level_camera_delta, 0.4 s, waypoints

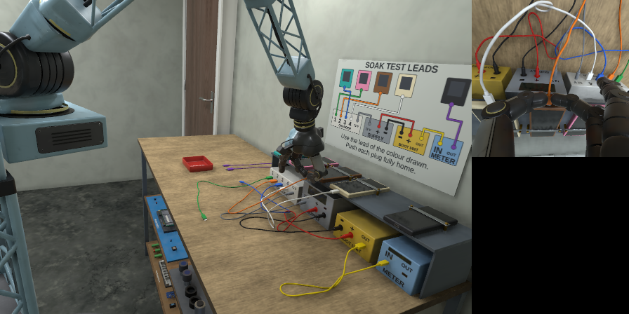R 250 343 871, 23 95 21, -48 -8 87, 4, tips 0 -16 159, 30 95 176, 0 11 161, -30 102 174. Base. Camera 489, 2 32 95, 100 -7 0

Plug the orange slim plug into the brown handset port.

R505500503500500500496t500517489i500499500m500474482r500505496 B500500500
